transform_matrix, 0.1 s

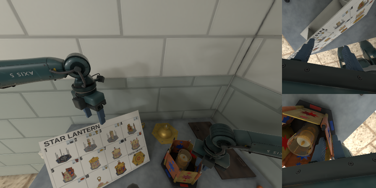R 301 -284 127, 0 0 -100, -63 -77 0, 18. L 414 158 333, 0 1 -100, -52 -85 -1, 68. Base. Camera 119 -6 620, 85 -6 -53, -7 -100 0
right matrix: 0.773 -0.634 0.002 0.301 -0.634 -0.773 0.000 -0.284 0.001 -0.001 -1.000 0.127; gripper: 0.018
left matrix: 0.852 -0.523 0.002 0.414 -0.523 -0.852 0.007 0.158 -0.002 -0.007 -1.000 0.333; gripper: 0.068
base: 0.000 0.000 0.000

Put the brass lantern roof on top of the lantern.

right matrix: 0.773 -0.634 0.003 0.303 -0.634 -0.773 0.000 -0.284 0.002 -0.002 -1.000 0.150
left matrix: 0.852 -0.523 0.002 0.414 -0.523 -0.852 0.007 0.158 -0.002 -0.007 -1.000 0.334
